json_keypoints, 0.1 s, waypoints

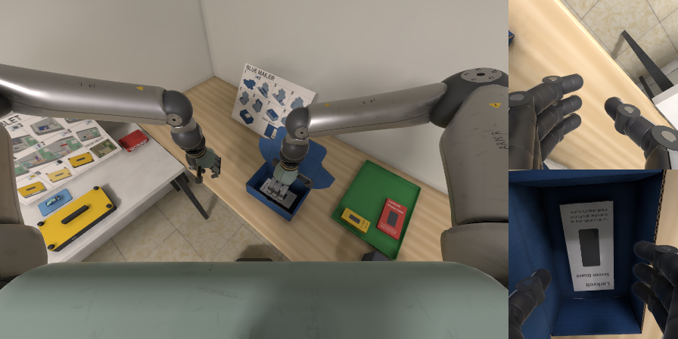R 446 -112 108, 1 0 -100, -80 60 -1, 83, tips 0 -52 145, 23 48 147, 0 48 147, -23 48 147. L 488 178 154, 17 2 -99, -3 100 1, 22, tips 0 21 145, 23 -19 147, 0 -19 147, -23 -19 147. Base. Head 0 56. Camera 127 2 698, 56 0 -83, 0 -100 0
{"right": {"points": [444.1, -111.7, 228.1, 486.8, -142.6, 108.7, 404.4, -81.4, 107.6], "thumb": [0.0, -52.0, 145.0], "index": [23.0, 48.1, 146.8], "middle": [0.0, 48.4, 146.7], "ring": [-23.0, 48.3, 146.6]}, "left": {"points": [467.3, 176.3, 272.4, 486.9, 199.1, 154.3, 488.2, 157.2, 153.9], "thumb": [0.0, 20.6, 145.1], "index": [23.0, -18.7, 146.6], "middle": [0.0, -19.0, 146.7], "ring": [-23.0, -18.8, 146.7]}, "base": [0.0, 0.0, 0.000], "head": [-0.002, 0.977]}

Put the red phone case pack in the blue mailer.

{"right": {"points": [393.7, -166.5, 240.5, 435.6, -197.1, 120.8, 353.4, -135.9, 120.2], "thumb": [0.0, -51.1, 145.3], "index": [23.0, 48.5, 146.7], "middle": [0.0, 48.8, 146.7], "ring": [-23.0, 48.8, 146.5]}, "left": {"points": [466.5, 175.1, 272.4, 487.0, 198.5, 154.6, 488.3, 156.4, 154.0], "thumb": [0.0, 20.5, 145.2], "index": [23.0, -18.8, 146.5], "middle": [0.0, -19.1, 146.7], "ring": [-23.0, -18.7, 146.7]}, "base": [-0.5, 0.0, 0.000], "head": [-0.015, 0.972]}
